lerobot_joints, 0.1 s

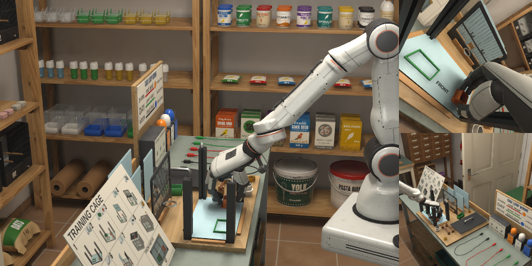R joints -26 0 137 -76 21 56, 511 145 65, 10 -31 -95, 92 38 -3, 38, tips 21 36 176, 34 96 178, 9 95 178, -14 61 79, -31 59 72. Torso joints 516. Base. Camera -323 1701 889, 49 -81 -32, -86 -52 -1
{"j1.pos": -26.2, "j2.pos": 0.3, "j3.pos": 137.4, "j4.pos": -75.7, "j5.pos": 21.0, "j6.pos": 55.8, "grip.pos": 28, "thumb_x.pos": 21.1, "thumb_y.pos": 36.4, "thumb_z.pos": 176.5, "index_x.pos": 33.7, "index_y.pos": 96.0, "index_z.pos": 177.9, "middle_x.pos": 9.1, "middle_y.pos": 95.1, "middle_z.pos": 177.8, "ring_x.pos": -14.1, "ring_y.pos": 60.9, "ring_z.pos": 78.9, "little_x.pos": -31.1, "little_y.pos": 59.3, "little_z.pos": 71.7, "t1.pos": 516.5, "forward.pos": 0.0, "left.pos": 0.0, "turn_left.pos": 0.0}

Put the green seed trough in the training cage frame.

{"j1.pos": -26.3, "j2.pos": 0.0, "j3.pos": 137.3, "j4.pos": -74.7, "j5.pos": 21.2, "j6.pos": 54.7, "grip.pos": 31, "thumb_x.pos": 21.2, "thumb_y.pos": 34.2, "thumb_z.pos": 176.5, "index_x.pos": 33.7, "index_y.pos": 98.1, "index_z.pos": 178.0, "middle_x.pos": 9.1, "middle_y.pos": 98.2, "middle_z.pos": 177.7, "ring_x.pos": -14.1, "ring_y.pos": 58.9, "ring_z.pos": 83.9, "little_x.pos": -31.1, "little_y.pos": 57.3, "little_z.pos": 75.7, "t1.pos": 516.5, "forward.pos": 0.0, "left.pos": 0.0, "turn_left.pos": 0.0}
